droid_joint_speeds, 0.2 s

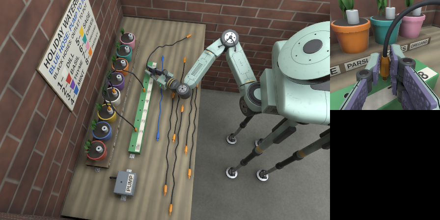R joints 67 110 -95 130 -159 90 107, 797 -144 80, 84 -53 -14, -53 -85 0, 14. Torso joints 489. Base. Camera 601 621 1131, 6 -45 -89, -99 -13 0

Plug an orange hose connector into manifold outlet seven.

[-0.03, -0.06, -0.11, 0.01, -0.11, 0.04, 0.04, 1.00, 0.000, 0.000, 0.000, 0.00]
